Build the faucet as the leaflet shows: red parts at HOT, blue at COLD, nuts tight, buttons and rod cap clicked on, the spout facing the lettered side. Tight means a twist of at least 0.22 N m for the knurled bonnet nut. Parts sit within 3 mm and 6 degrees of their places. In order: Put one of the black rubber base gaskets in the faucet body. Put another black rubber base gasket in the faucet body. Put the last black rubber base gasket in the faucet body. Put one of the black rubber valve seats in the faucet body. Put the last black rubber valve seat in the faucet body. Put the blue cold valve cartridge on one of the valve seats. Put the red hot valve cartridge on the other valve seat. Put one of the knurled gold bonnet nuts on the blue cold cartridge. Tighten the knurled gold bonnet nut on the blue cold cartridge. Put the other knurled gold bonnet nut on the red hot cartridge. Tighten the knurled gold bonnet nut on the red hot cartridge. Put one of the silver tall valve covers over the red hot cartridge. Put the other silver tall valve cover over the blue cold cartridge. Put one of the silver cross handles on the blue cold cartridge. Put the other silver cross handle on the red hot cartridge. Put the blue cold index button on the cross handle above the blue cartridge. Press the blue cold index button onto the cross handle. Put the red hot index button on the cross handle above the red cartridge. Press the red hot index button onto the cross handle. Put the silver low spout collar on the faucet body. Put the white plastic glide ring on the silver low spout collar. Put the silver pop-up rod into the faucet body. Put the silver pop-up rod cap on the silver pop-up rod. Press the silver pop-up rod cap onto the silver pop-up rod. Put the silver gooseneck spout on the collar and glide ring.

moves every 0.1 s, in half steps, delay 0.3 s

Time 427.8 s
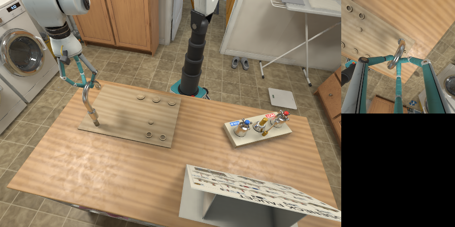C555 R424622369500600500402500520011t500478699i505505696m495505696e435554462

hold
hold
R523486502500498500500
R549478502500496500500e503502486
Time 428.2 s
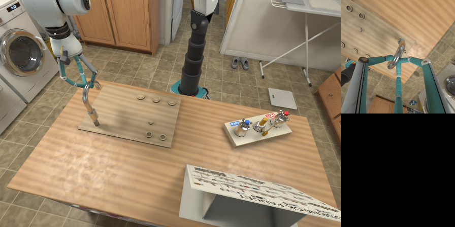C555 R424622369500600500402500520011t500478699i505505696m495505696e435557462

R587474501500492500500e503502486
R618476500500490500500e505504482
R639480500500490500500e506502479
R650482500500490500500e509502471
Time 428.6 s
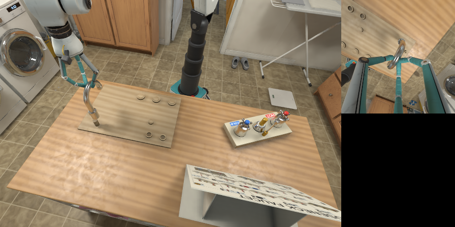C555 R427621369500600500402500519011t500478699i504505696m495505696e435557462

R653482499500490500500e512500464
R653484499500490500500e514502452
R652484501502488501500e519500445
R651482498501488498500e521500440
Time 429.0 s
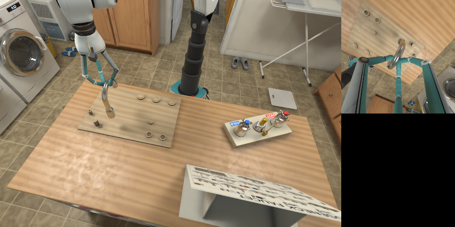C555 R446618369500600500401500514011t500478699i504505696m495505696e436557461

R650484500501488498500e524502437
R651482498501490498500t500542482m509473490e528502432
R652484501500490500500e536496424
R652484501500490500500e542496418
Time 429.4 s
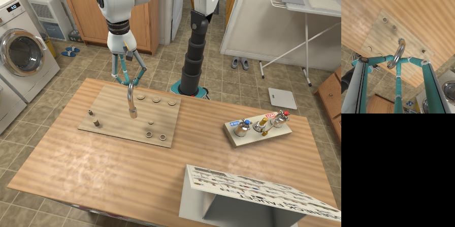C555 R470617368499600500400499508011t500478699i504505696m495505696e438557454

R652484501500490500500e547496415
R650482500501490498500e553502413
R649482502501488498500
R649482502501488498500
